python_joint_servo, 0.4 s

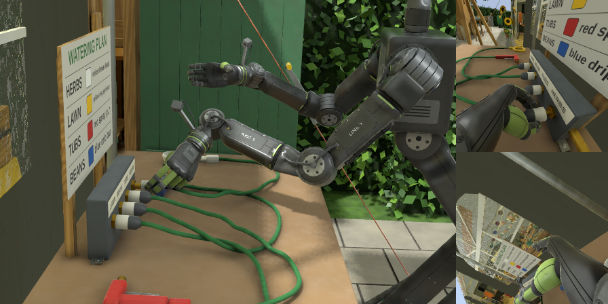R joints 36 26 -22 93 97 -35 47, 581 -66 309, -1 99 16, 100 1 -3, 96, tips 15 -12 123, 21 106 124, 4 106 125, -13 107 122, -28 104 102. L joints 39 10 -22 73 -29 -89 126, 655 310 75, 68 11 -73, 17 -99 0, 23, tips 14 -27 125, 24 -64 126, 6 -65 125, -10 -43 56, -22 -42 51. Torso joints 413. Camera 265 1732 600, 14 -95 -28, -99 -15 3
right.servo_j([0.628, 0.455, -0.378, 1.627, 1.696, -0.608, 0.815])
right.gripper.move(0.096)
right.move_thumb(0.015, -0.012, 0.123)
right.move_index(0.021, 0.106, 0.124)
right.move_middle(0.004, 0.106, 0.125)
right.move_ring(-0.013, 0.107, 0.122)
right.move_little(-0.028, 0.104, 0.102)
left.servo_j([0.689, 0.177, -0.387, 1.275, -0.515, -1.549, 2.192])
left.gripper.move(0.023)
left.move_thumb(0.014, -0.027, 0.125)
left.move_index(0.024, -0.064, 0.126)
left.move_middle(0.006, -0.065, 0.125)
left.move_ring(-0.010, -0.043, 0.056)
left.move_little(-0.022, -0.042, 0.051)
torso.move(0.413)

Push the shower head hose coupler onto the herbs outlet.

right.servo_j([0.629, 0.454, -0.378, 1.624, 1.697, -0.609, 0.812])
left.servo_j([0.729, 0.160, -0.390, 1.195, -0.530, -1.523, 2.214])
left.gripper.move(0.007)
left.move_thumb(0.017, -0.054, 0.116)
left.move_index(0.022, -0.051, 0.122)
left.move_middle(0.006, -0.052, 0.120)
left.move_ring(-0.011, -0.043, 0.056)
left.move_little(-0.021, -0.041, 0.051)
